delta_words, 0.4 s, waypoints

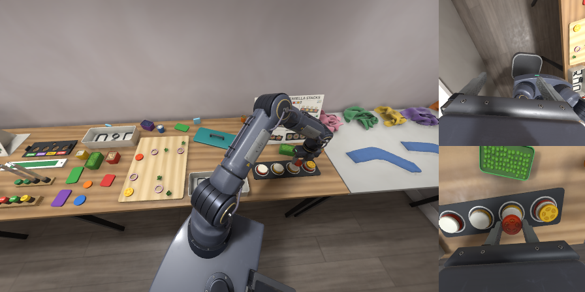R 429 680 422, 0 100 0, 100 0 2, 43. L -434 274 -207, 0 100 0, 34 0 94, 110. Base. Head -70 52. Camera 1523, 0 79 62, 100 0 0

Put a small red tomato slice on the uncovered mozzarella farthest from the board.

R right 1 down 29 away 1 tipaway 0 close 1 L right 0 tipaway 0 B500500500 E501500
